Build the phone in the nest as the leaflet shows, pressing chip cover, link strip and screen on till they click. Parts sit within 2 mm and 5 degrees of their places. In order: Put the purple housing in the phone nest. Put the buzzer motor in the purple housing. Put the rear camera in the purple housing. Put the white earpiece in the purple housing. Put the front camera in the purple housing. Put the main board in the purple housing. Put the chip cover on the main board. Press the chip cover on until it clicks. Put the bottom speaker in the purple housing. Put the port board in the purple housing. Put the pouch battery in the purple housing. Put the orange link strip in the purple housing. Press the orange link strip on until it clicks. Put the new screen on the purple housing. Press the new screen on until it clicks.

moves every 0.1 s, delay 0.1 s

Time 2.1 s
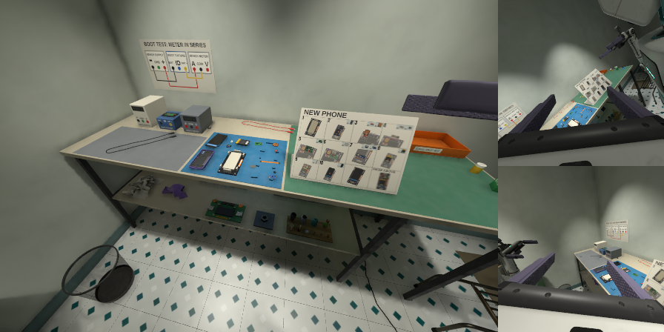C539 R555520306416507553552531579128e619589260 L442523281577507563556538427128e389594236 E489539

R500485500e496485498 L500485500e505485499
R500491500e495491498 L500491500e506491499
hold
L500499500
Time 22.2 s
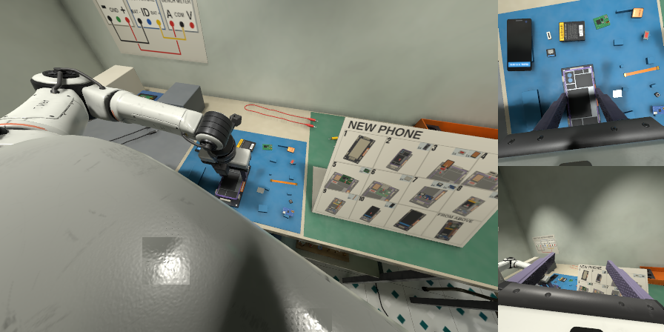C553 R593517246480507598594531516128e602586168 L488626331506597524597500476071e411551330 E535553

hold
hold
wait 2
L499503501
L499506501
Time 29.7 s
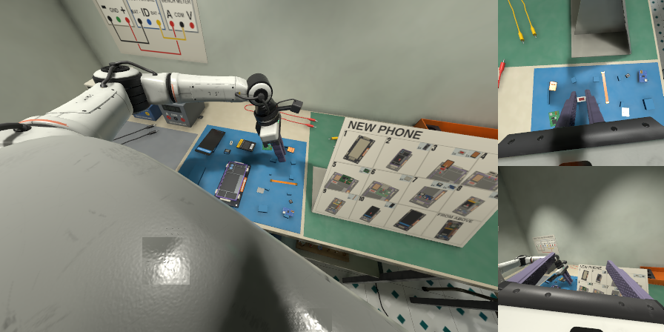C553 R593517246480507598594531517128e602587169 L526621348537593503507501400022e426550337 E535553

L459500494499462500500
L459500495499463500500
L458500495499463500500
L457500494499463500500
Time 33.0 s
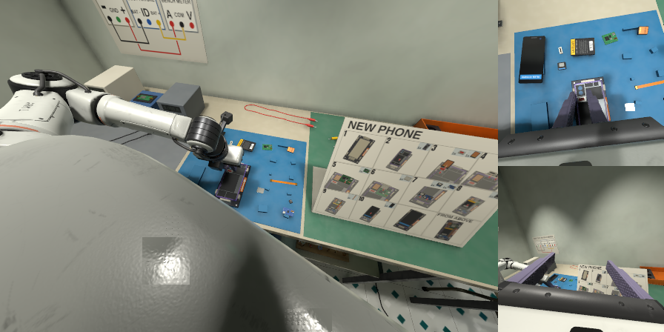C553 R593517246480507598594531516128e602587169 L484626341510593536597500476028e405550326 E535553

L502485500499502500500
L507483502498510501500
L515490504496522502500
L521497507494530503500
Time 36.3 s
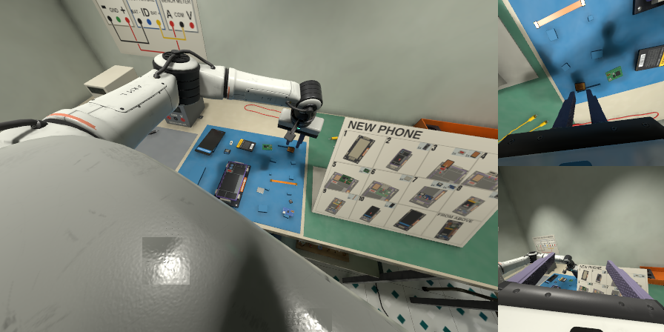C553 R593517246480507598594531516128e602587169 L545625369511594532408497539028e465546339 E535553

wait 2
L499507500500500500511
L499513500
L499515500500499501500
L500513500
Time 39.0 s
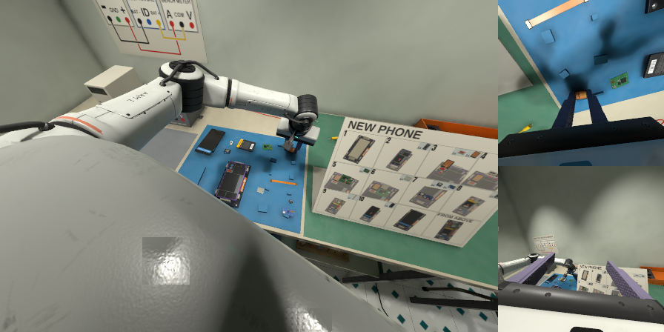C553 R593517246480507598594531516128e602587168 L545632368510594533408497538029e466550339 E535553

L496475499499497500500
L489468496498491500500e493480504
L477473492496482501500
L464488486494472501500
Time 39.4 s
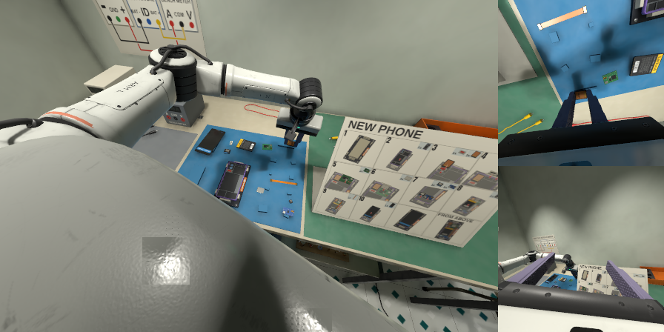C553 R593517246480507598594531516128e602586168 L538619366503595530402497519029e462543340 E535553

L456499483493466500500
L454503482492464500500
L454502482492464499500
L455501481493464498500
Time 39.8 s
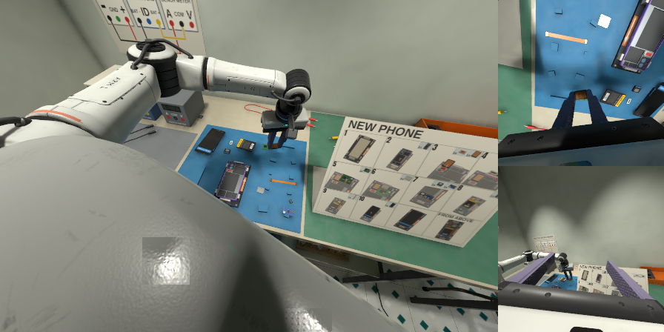C553 R593517246480507598594531516128e602586168 L518620358492598518406499466029e451543341 E535553

L455502481493464497500
L457502481494463496500
L457502482494463495500
L458501482495464494500
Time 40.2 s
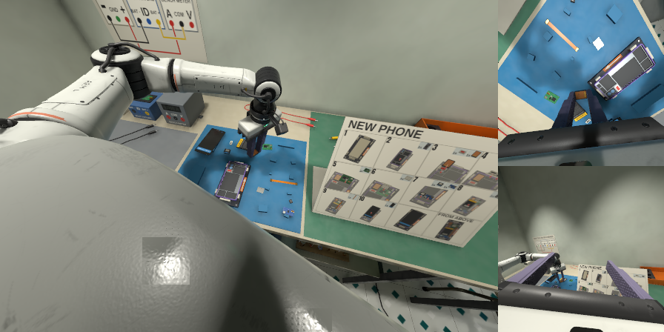C553 R593517246480507598594531517128e602586168 L501620351492599507433500426029e432544339 E535553

L460502482496466494500
L464504485497468495500
L473509489498476496500
L486514494499488498500
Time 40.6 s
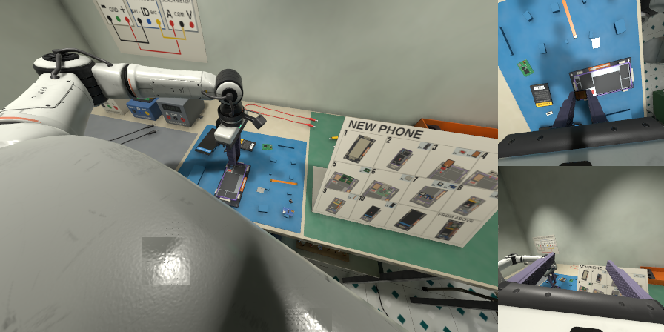C553 R593517246480507598594531517128e602586168 L485623344500600501475501403029e413545332 E535553

L496513498
hold
hold
L500500500
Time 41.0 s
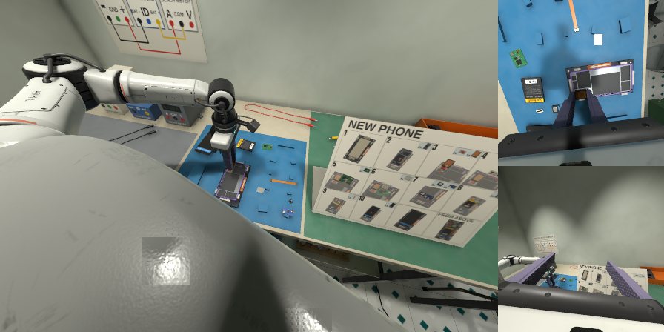C553 R593517246480507598594531516128e602586168 L485625344499600500475500403029e412546332 E535553

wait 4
L500503501499500499500
L500505501
L499504500
hold
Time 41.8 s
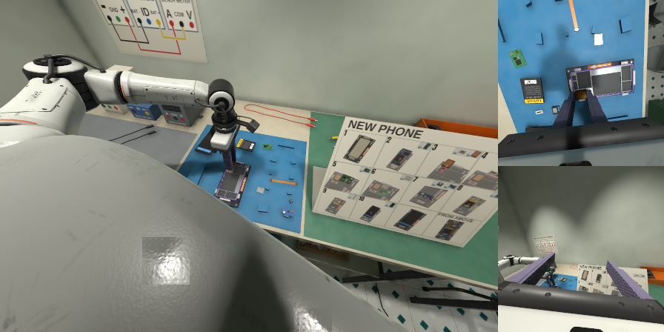C553 R593517246480507598594531516128e602586168 L485627344500600499475499403029e412546331 E535553

hold
hold
hold
L500500500500500500506
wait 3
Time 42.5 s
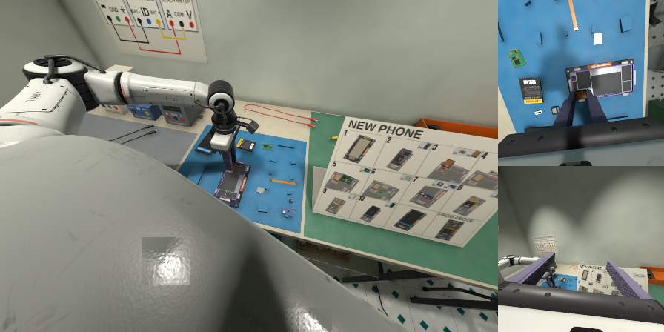C553 R593517246480507598594531516128e602586168 L485627344500600499475500403035e412546331 E535553

hold
hold
L500495501
L500487502499500499500
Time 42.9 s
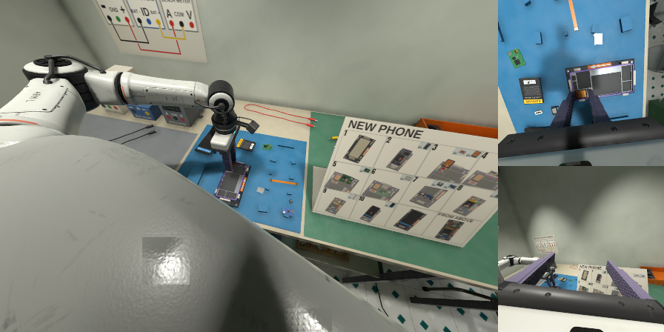C553 R593517246480507598594531516128e602586168 L485626344500600499475500403035e412546331 E535553

L500484513499498496500
L500489531498497491500
L500496545497496487500e490496494
L500499551497495485500e492497495
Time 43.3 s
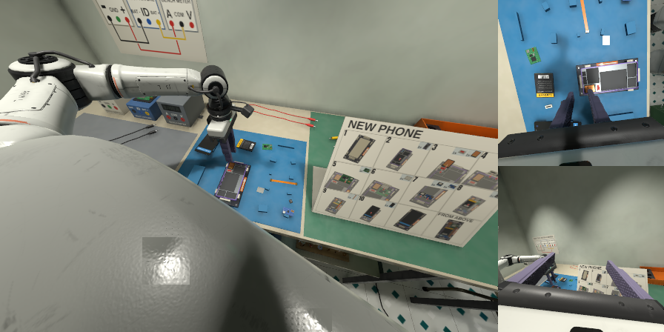C553 R593517246480507598594531516128e602587168 L485622359515599496480499402035e408545329 E535553

L500500551498495485500e497500498
L500502547499496486500
L500504537500496489500
L500508523500497493500
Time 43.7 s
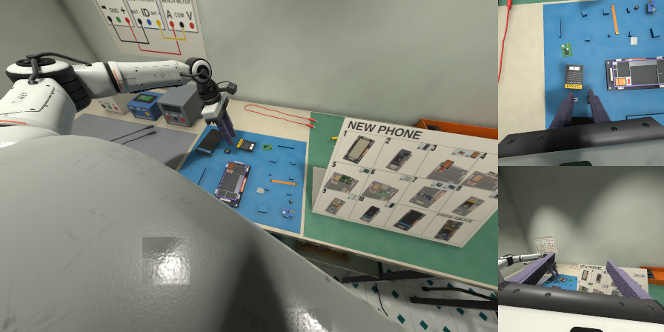C553 R593517246481507598594531516128e602587168 L485623377534594495486500401035e408546329 E535553

L500508510500499497500
L500504504501500499500
hold
hold
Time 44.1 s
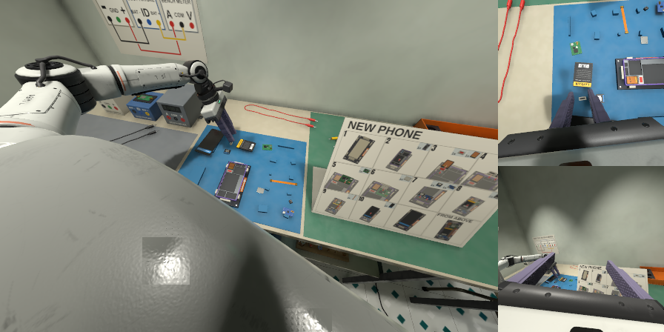C553 R593517246480507598594531516128e602587169 L485625379535593495486500401035e409547330 E535553

hold
hold
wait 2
L500506499500500500496
L500512499
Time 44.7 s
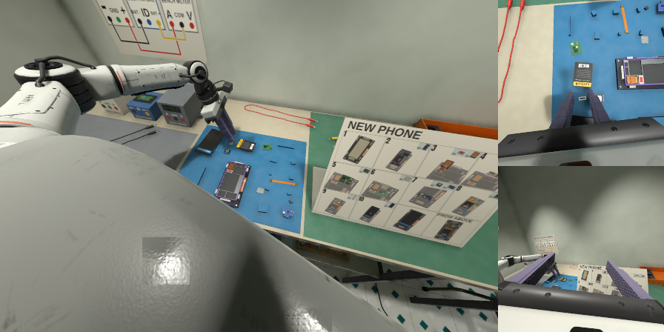C553 R593517246480507598594531516128e602587169 L485626379535593496486500401035e409547330 E535553

L500515499
L500514500
L500512500
L500508500
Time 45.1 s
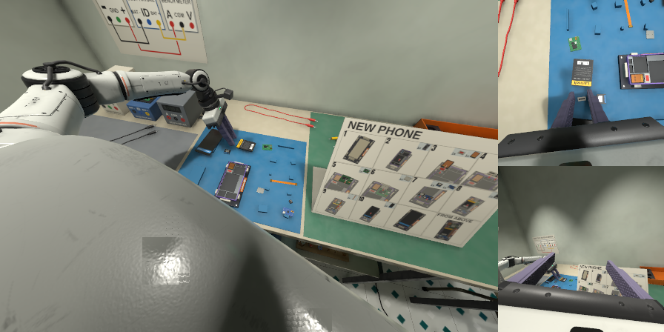C553 R593517246480507598594531516128e602587169 L485632378535593495486500401031e410549330 E535553

L500504500
hold
hold
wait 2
L500500500499500500497
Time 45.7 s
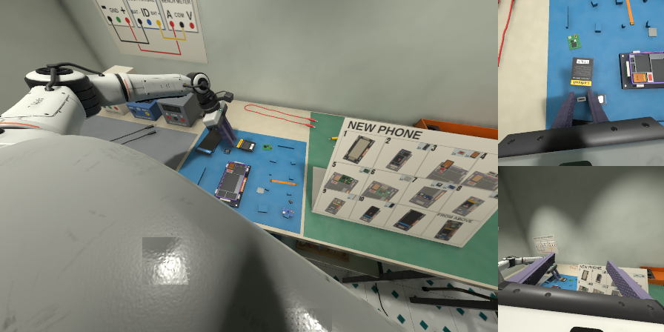C553 R593517246480507598594531516128e602587169 L485633378535593495486500401031e410549330 E535553

hold
hold
hold
L500500500500500500497
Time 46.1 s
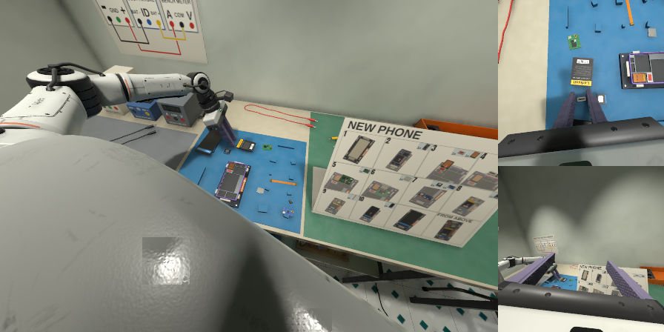C553 R593517246480507598594531516128e602587169 L485633378535593495486499401025e411549330 E535553

hold
L500500500500500500497
hold
L500500500500500500497
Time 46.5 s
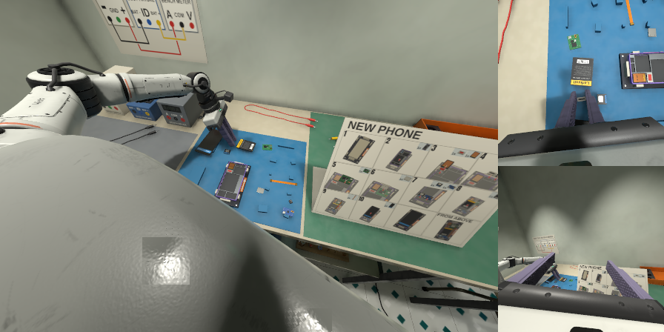C553 R593517246480507598594531516128e602587169 L485633378535593495486499401022e411549330 E535553

hold
hold
hold
L500495500
L500486500
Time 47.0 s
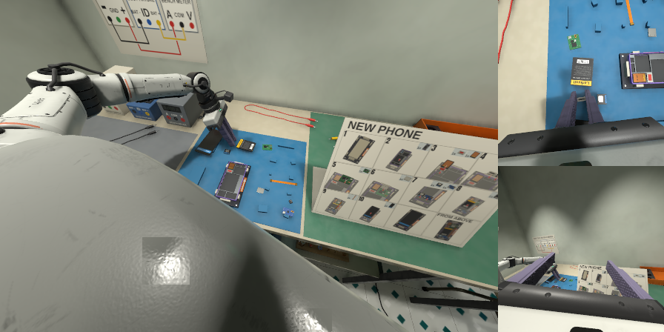C553 R593517246480507598594531516128e602587169 L485631378535593495486499401021e410549330 E535553

L501477497501496500500
L503472492500489500500
L505477486500480500500
L507489481500471500500
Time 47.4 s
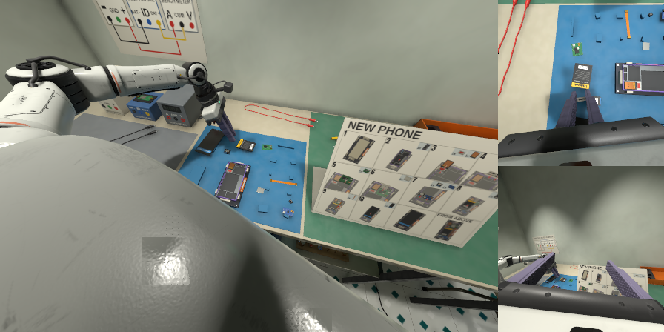C553 R593517246480507598594531516128e602587169 L486622375536593501503500400021e405545327 E535553

L507498476500466500500
L507500475500465499500
L507501475499465499500
L506501475499464500500
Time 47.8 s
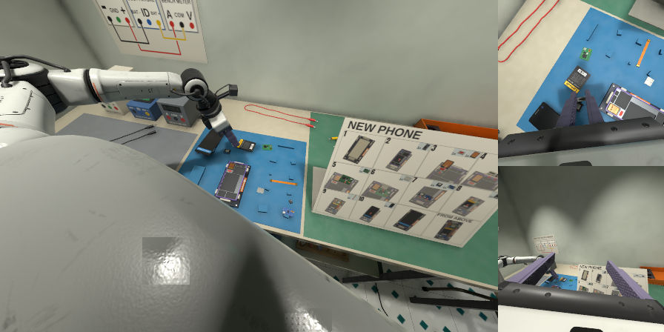C553 R593517246480507598594531516128e602587169 L489621363529593521558500418021e400544324 E535553

L506500474499464500500
L506500474500464500500e514504511
L505501475500466500500e520505514
L504501478499469500500
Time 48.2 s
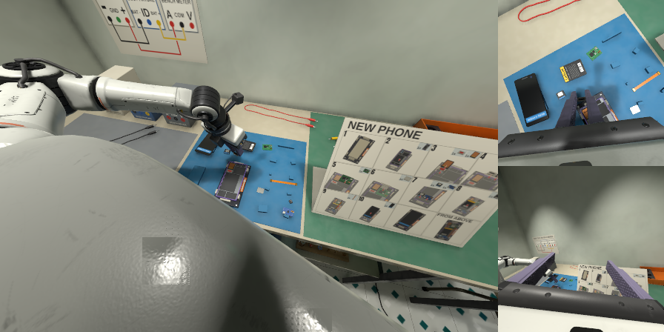C553 R593517246480507598594531516128e602587169 L491621353517593532588500453021e406546328 E535553

L503506482499476500500
L502511490500486500500
L500511496
L500506499499498500500
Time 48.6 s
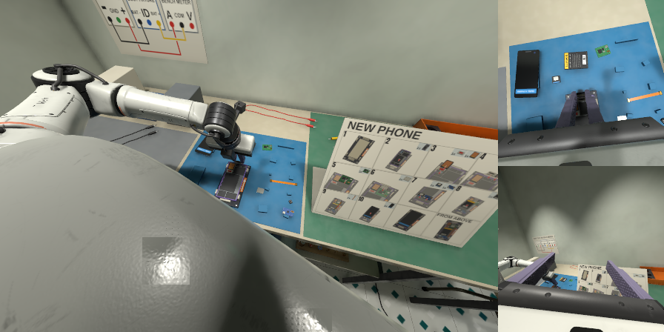C553 R593518246480507598594531516128e602587169 L492625348509593535597500475021e412550331 E535553

hold
L500500500500500500500
hold
hold
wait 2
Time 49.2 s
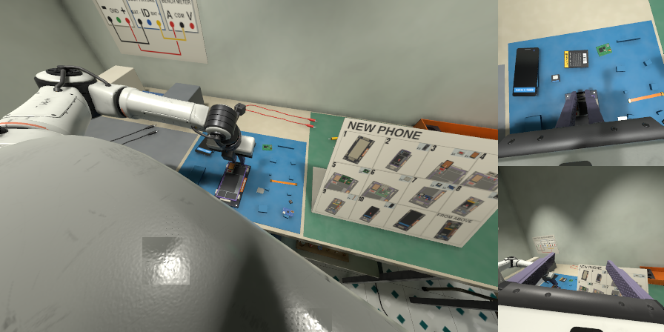C553 R593518246480507598594531516128e602587169 L492626348509593535597500475021e412550331 E535553

L500503500
L499506499
L500505499
hold
L500500500
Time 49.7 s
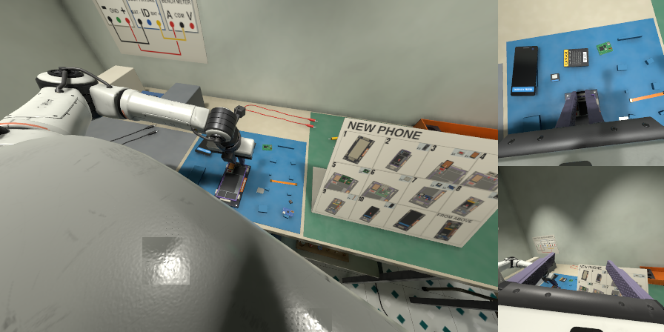C553 R593518246480507598594531516128e602587169 L492627348509593535597500475021e413551331 E535553

hold
hold
hold
L500500500500500500506
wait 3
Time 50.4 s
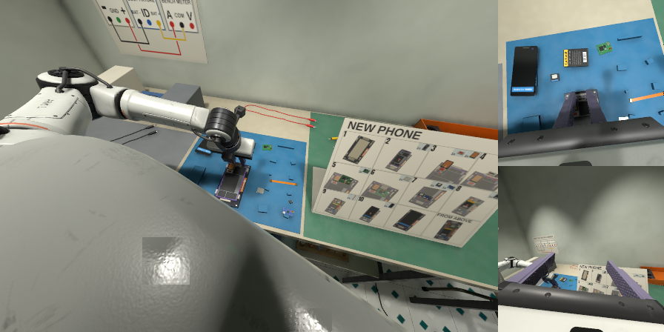C553 R593518246480507598594531516128e602587169 L492627348509593535597500475027e412551331 E535553

L500495500
L501487499
L510484493500505500500
L524489482500515500500
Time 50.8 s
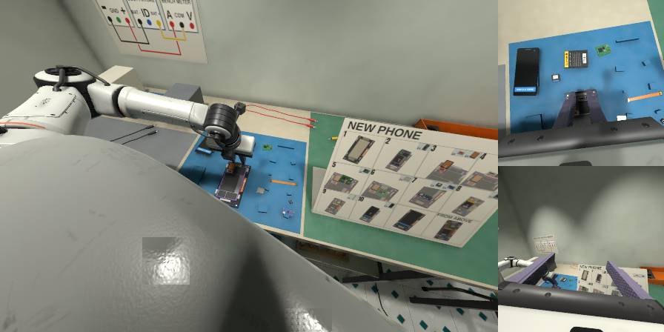C553 R593518246480507598594531516128e602587169 L495622346511593534595500470027e413550332 E535553

L536494473500522500500e523501511
L542498468500526500500
L544501467499527501500
L544502466499527501500
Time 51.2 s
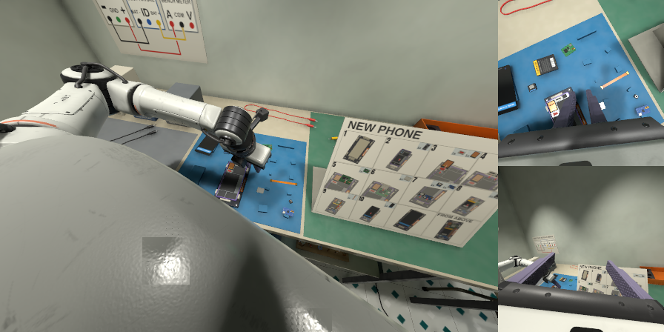C553 R593517246481507598594531516128e602587169 L511621334521594528580501439027e425551336 E535553

L544501465499527500500
L543501464499528499500e537503506
L541501467500526499500
L537502470500523500500
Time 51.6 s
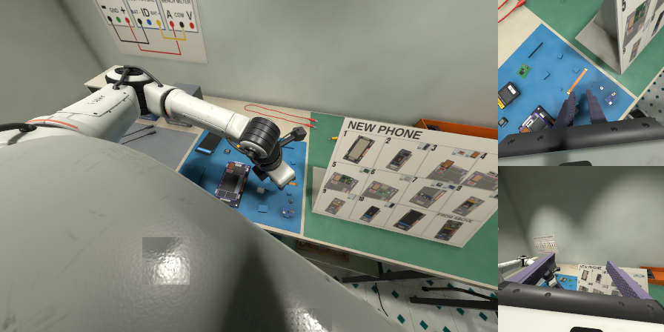C553 R593517246481507598594531516128e602587169 L530622318530594517549501413027e442554339 E535553

L528505477499518500500
L517508486499511500500
L507508493500505499500
L502504498500502499500
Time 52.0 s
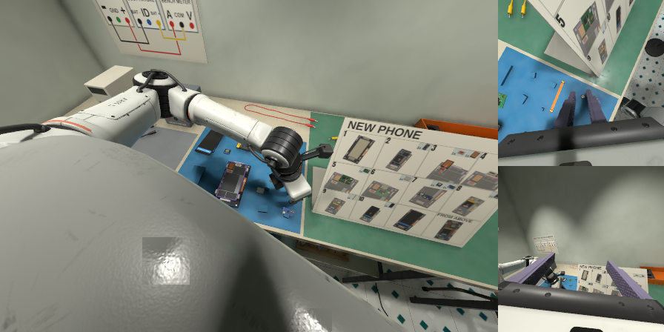C553 R593517246481507598594531516128e602587169 L538625311532594511531500405027e451556339 E535553

L500501500
hold
L500500500
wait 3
L500506500500500500491
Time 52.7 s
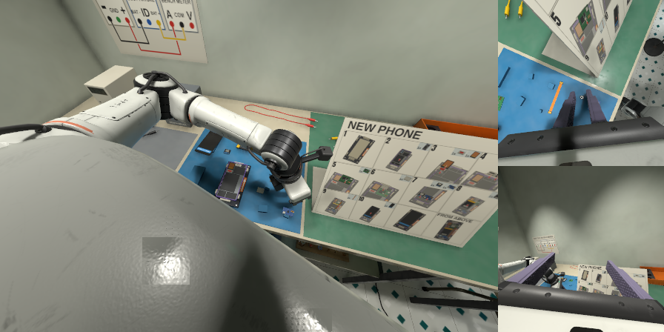C553 R593517246480507598594531516128e602587169 L538625311533594511531500405027e450556339 E535553

L499512500
L499515500
L499514500
L499511499
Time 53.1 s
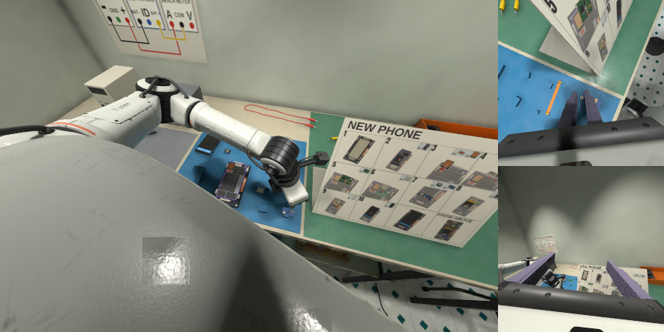C553 R593517246480507598594531516128e602587169 L538631311532594511531500405018e450559338 E535553

L500508500
hold
hold
hold
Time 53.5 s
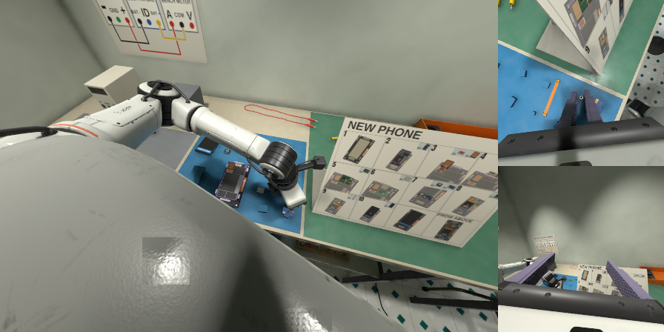C553 R593517246480507598594531516128e602587169 L538633311533594511531500405018e450560338 E535553

hold
hold
L500500500500500500497
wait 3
L500500500500500500497
hold
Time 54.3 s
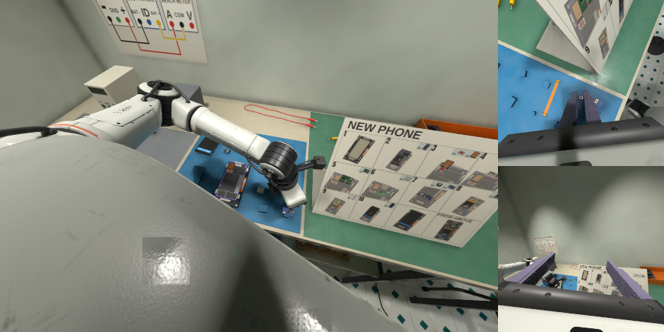C553 R593517246480507598594531516128e602587169 L538633311533594511531500405012e450560338 E535553

L500500500500500500497
hold
hold
hold
L500495500
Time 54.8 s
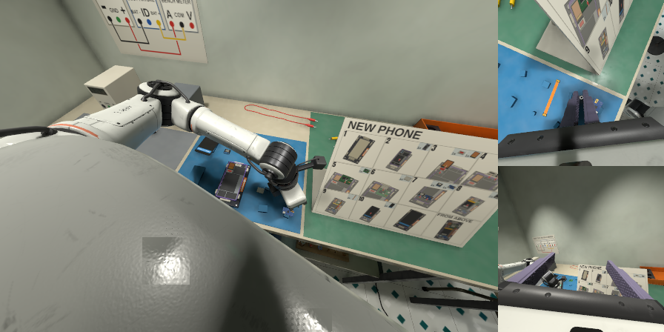C553 R593517246480507598594531516128e602587169 L538633311533594511531500405011e450560338 E535553

L500486500e501490503
L496478504500496500500
L488473511500491500500
L477478520500484500500
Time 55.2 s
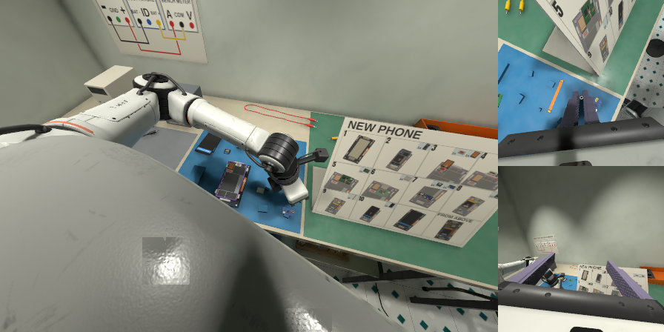C553 R593517246480507598594531516128e602587169 L534623315532594514540500408011e447555339 E535553

L466490529500476500500
L459498535500471500500
L456500537500470501500e464494495
L456500537500470501500e466492494
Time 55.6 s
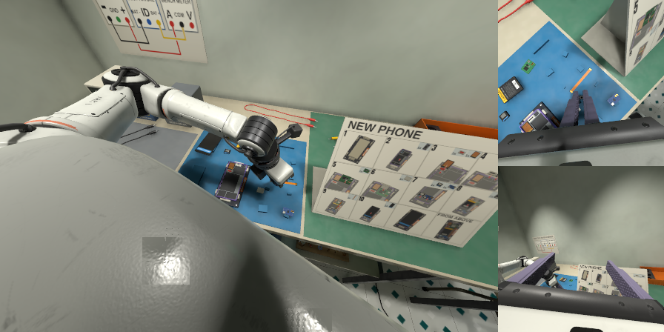C553 R593517246480507598594531517128e602587169 L519621328524594524571500429011e432553338 E535553

L457500536500470500500e467493492
L458501534500472500500
L462502531500474501500
L471505523500480501500
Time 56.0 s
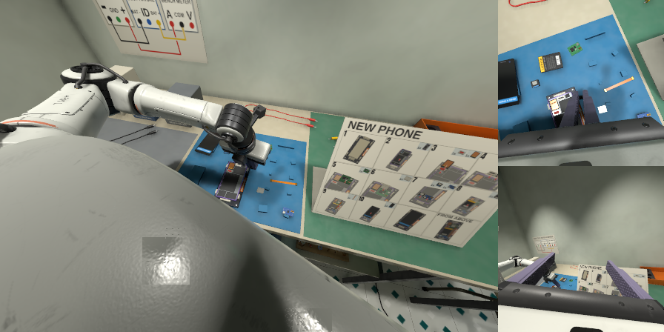C553 R593517246480507598594531516128e602587169 L501622342512594532594499465011e419550334 E535553

L484510513501489501500
L494509505501496500500
L498505501
hold
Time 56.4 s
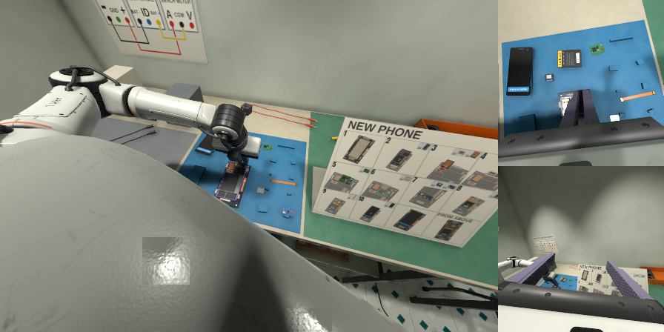C553 R593517246480507598594531516128e602587169 L496625346509594533597500475011e416551333 E535553

L500500500500500501500
hold
hold
hold
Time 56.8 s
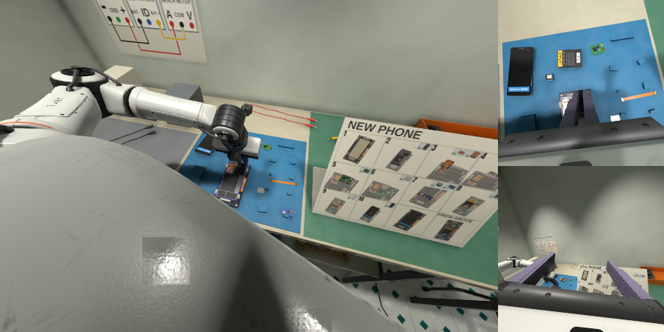C553 R593517246480507598594531516128e602587169 L496625346508594533597500475011e417551333 E535553

hold
L500503500
L500506499
L500505499500499500500
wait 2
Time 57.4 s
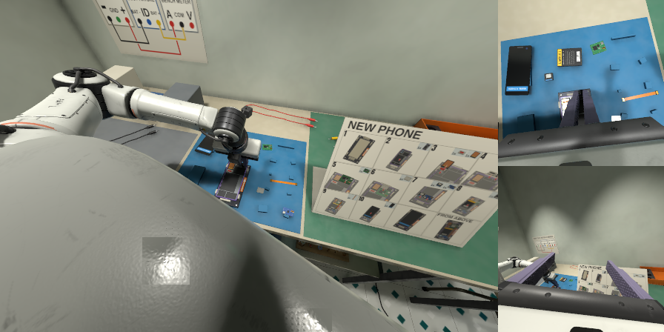C553 R593517246480507598594531516128e602587169 L496627346508594533597500476011e417552333 E535553

hold
hold
L500500500500500500506
hold
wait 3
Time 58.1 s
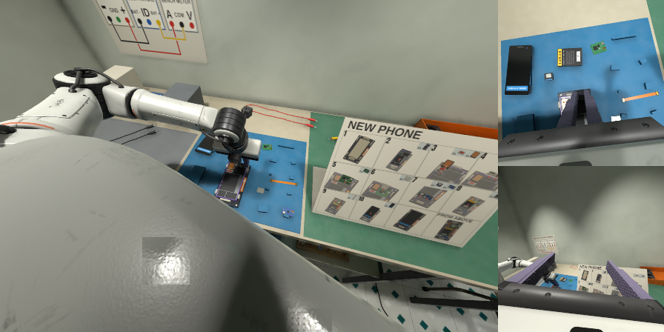C553 R593517246480507598594531516128e602587169 L496626346508594533597500476017e417552333 E535553

hold
L501495501
L502486503
L510484512500498499500
L523490527501495499500
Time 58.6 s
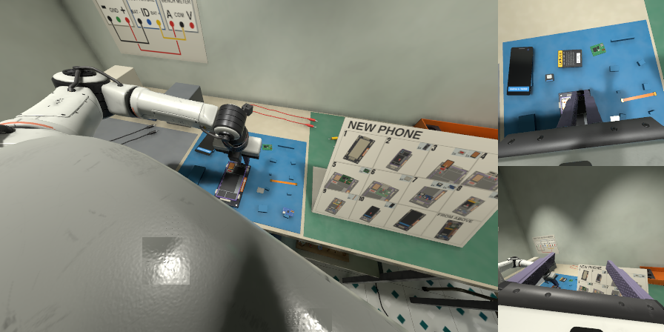C553 R593517246480507598594531516128e602587169 L497623347508594534597500476017e418551334 E535553

L532497539501494500500e536499513
L536500544501493500500
L536501543502493500500
L534502540502494500500
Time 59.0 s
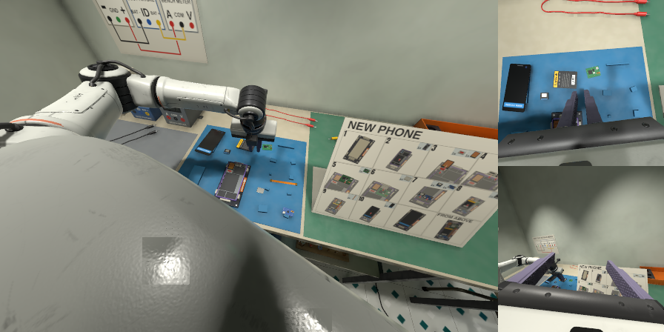C553 R593517246481507598594531516128e602587169 L513622366504593535599501487017e435552339 E535553

L527505532502495499500
L517509520502497499500
L507508510
L502504504
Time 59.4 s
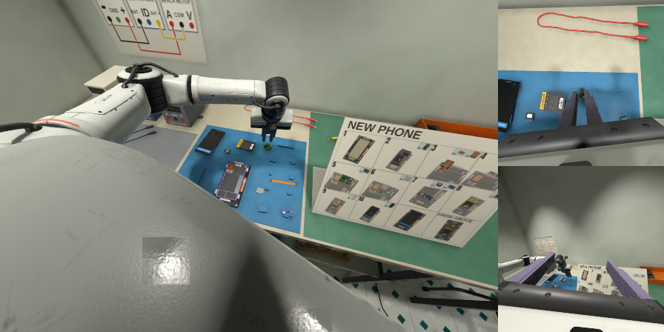C553 R593517246481507598594531516128e602587168 L521624376502593537600501493017e446554340 E535553

hold
hold
hold
hold
hold
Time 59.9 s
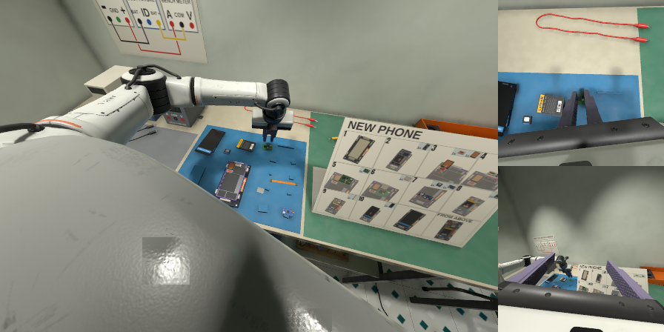C553 R593517246480507598594531516128e602587169 L521625376503593537600500492017e445554340 E535553

hold
L500505500500500500534
L500509499
L500511499
L500511499
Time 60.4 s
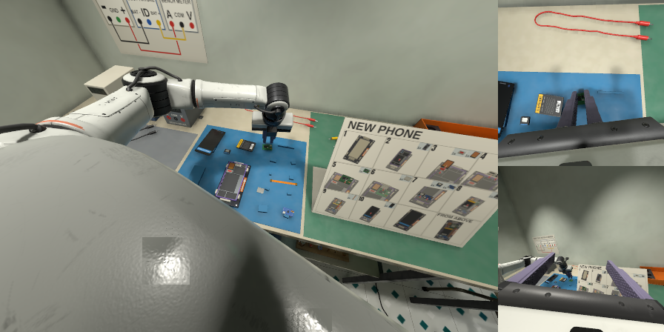C553 R593517246480507598594531516128e602587169 L521629376503593537600500492025e446555339 E535553

L500510499
L500510500
L500509500
L500508500
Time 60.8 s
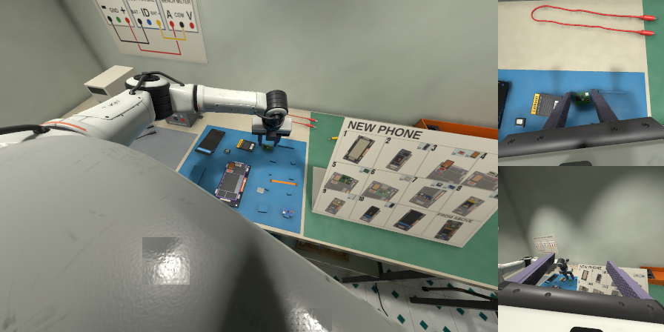C553 R593517246480507598594531516128e602587169 L521632376503593537600500492051e446557339 E535553

hold
L500501500
L500501500
hold
hold
L500501500500500500497
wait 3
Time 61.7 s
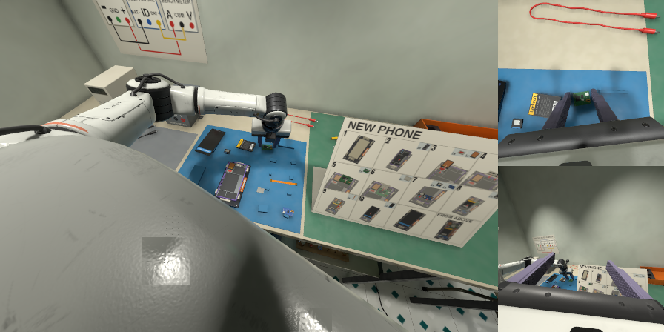C553 R593517246480507598594531516128e602587169 L521633376503593538600500492051e446558339 E535553

L500501500500500500497
hold
L500501500500500500497
hold
